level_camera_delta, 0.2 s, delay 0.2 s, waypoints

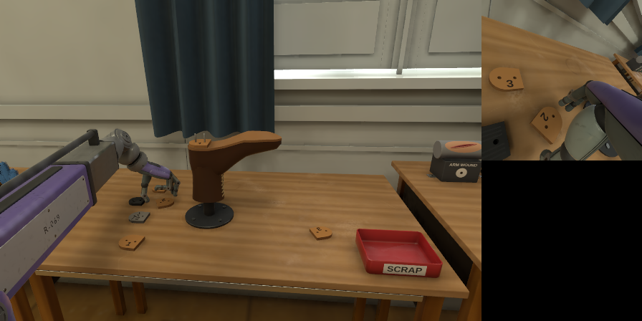R -270 474 934, 0 100 0, 86 0 51, 74, tips 15 3 122, 24 92 122, 6 92 123, -8 31 77, -18 32 70. Camera 513, -1 36 93, 100 2 0

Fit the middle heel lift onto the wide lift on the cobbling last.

R508501512500515500501t500500500i500500500m500500500r500500500l501500500
